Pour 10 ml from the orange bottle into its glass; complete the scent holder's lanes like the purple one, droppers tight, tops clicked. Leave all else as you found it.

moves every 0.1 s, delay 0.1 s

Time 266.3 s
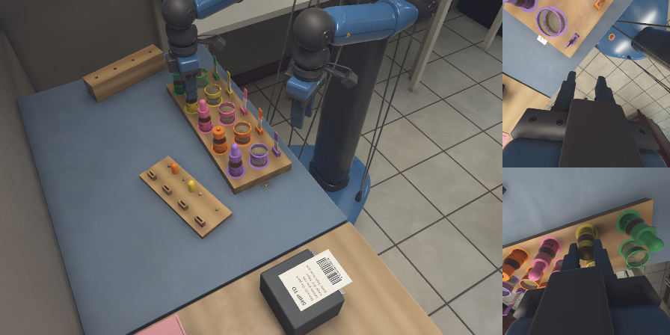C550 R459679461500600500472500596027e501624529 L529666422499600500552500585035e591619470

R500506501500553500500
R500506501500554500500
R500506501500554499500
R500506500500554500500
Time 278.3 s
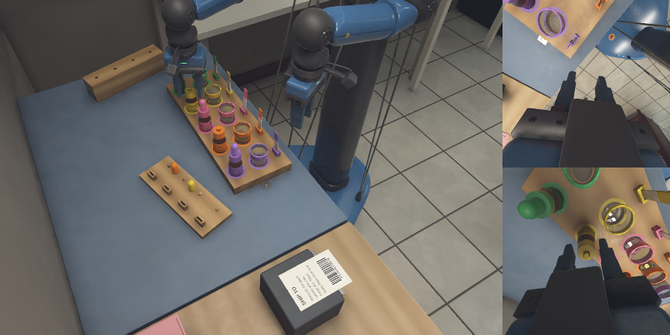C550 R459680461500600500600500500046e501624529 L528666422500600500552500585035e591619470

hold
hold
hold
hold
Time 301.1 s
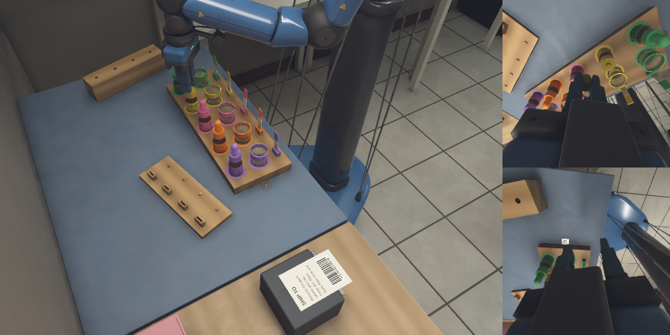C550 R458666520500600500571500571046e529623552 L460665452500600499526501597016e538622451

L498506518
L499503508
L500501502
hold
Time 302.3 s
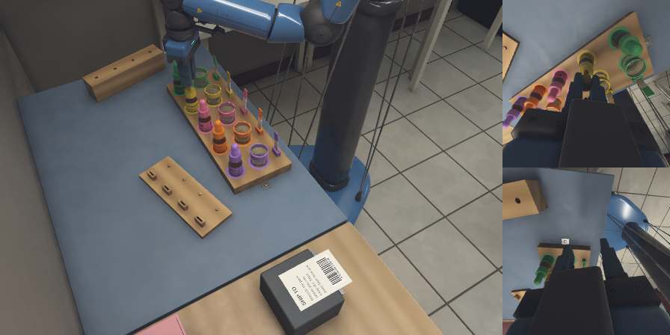C550 R458666520500600500571500571046e529623552 L459669461500600500526500597016e538622453

hold
hold
hold
L500503500
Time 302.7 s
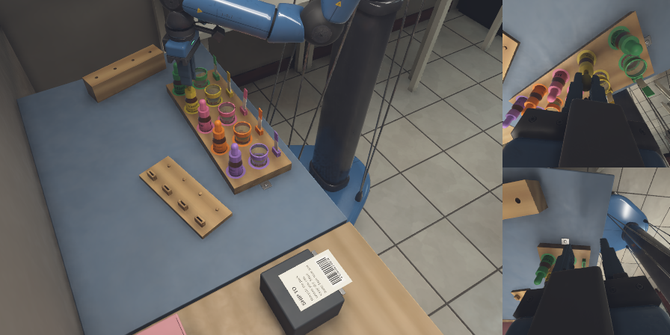C550 R458666520500600500571500571046e529623552 L459669461500600500526500597016e538622453

L500507500
L500509500
L500509500
L501509500
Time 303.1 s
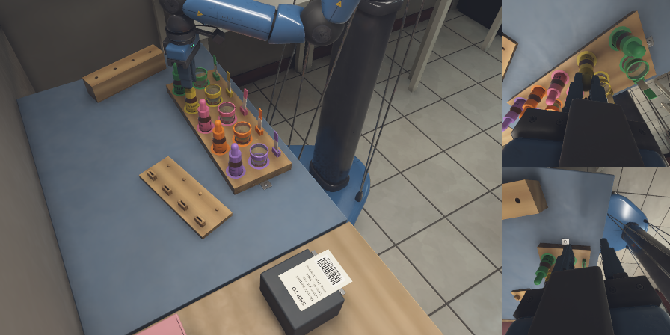C550 R458666520500600500571500571046e529623552 L459671461500600500526500597016e538622453

L501509500
L500508500
L500508500
L500510500500501500500
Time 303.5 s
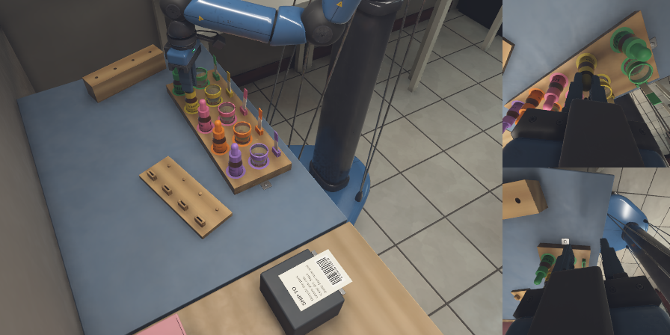C550 R458666520500600500571500571046e529623552 L459674461500600500526500597016e538622453

L501512500
L501513499
hold
hold
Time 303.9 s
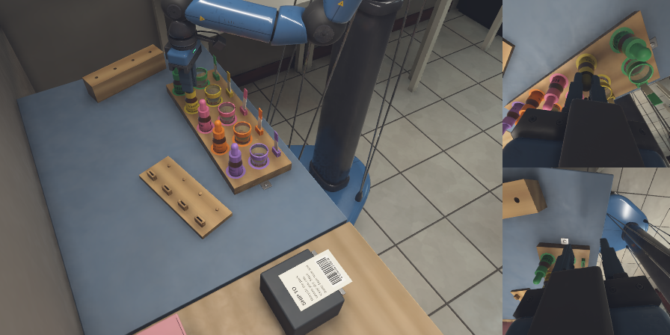C550 R458666520500600500571500571046e529623552 L459674461499600500527501596016e538622453

hold
hold
hold
hold
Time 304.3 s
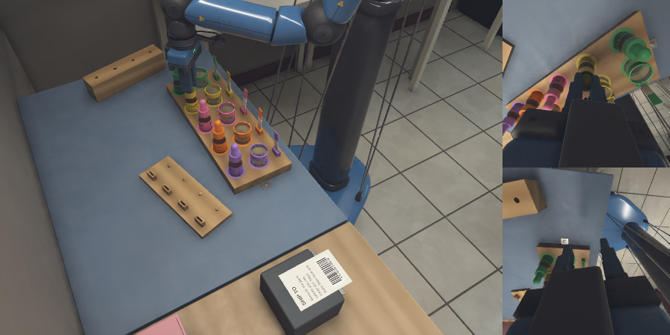C550 R458666520500600500571500571046e529623552 L459674461499600500527500596016e538622453

L501509500
L501506500
L500503499
L500500500
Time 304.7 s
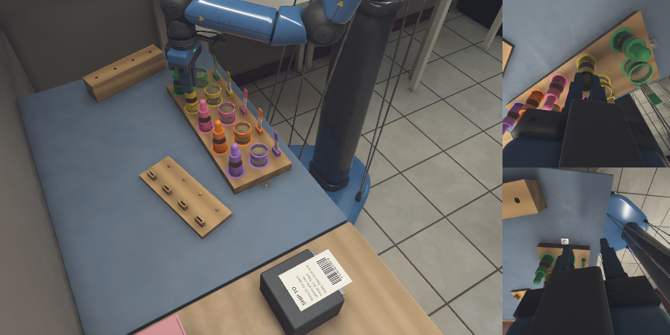C550 R458666520500600500571500571046e529623552 L459674461500600500527500596016e538622453

L501500500
hold
hold
hold
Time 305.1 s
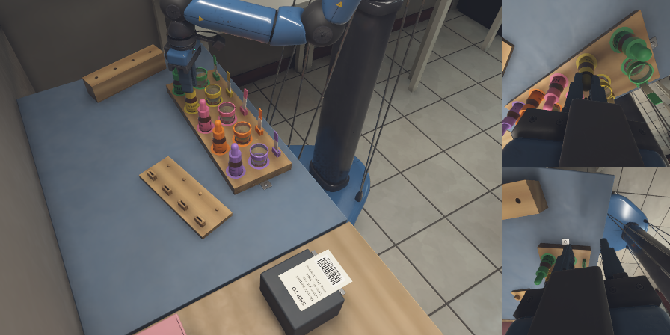C550 R458666520500600500571500571046e529623552 L459674461500600500527500596016e538622453

L500500500
hold
hold
L500500500500500500519
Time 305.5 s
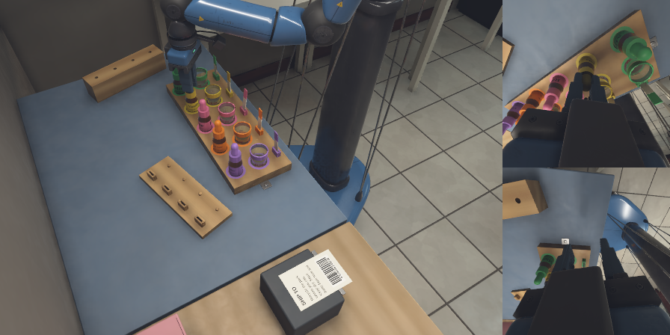C550 R458666520500600500571500571046e529623552 L459674461500600500527500596016e538622453

hold
hold
hold
hold
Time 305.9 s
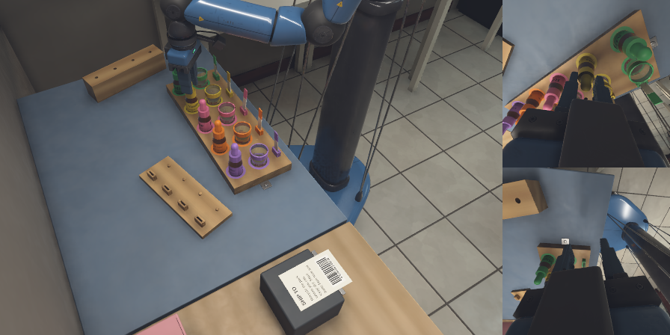C550 R458666520500600500571500571046e529623552 L459674461500600500527500596035e538622453

hold
hold
hold
hold
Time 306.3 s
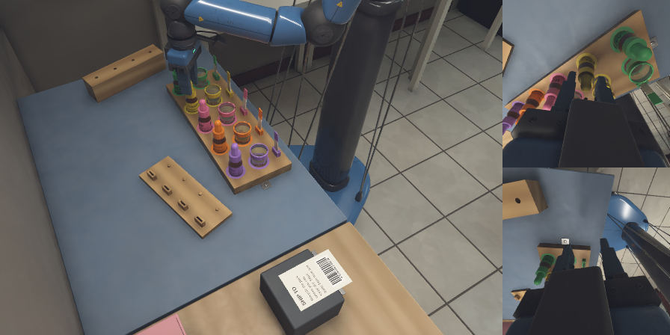C550 R458666520500600500571500571046e529623552 L459674461500600500527500596035e538622453

hold
hold
hold
hold
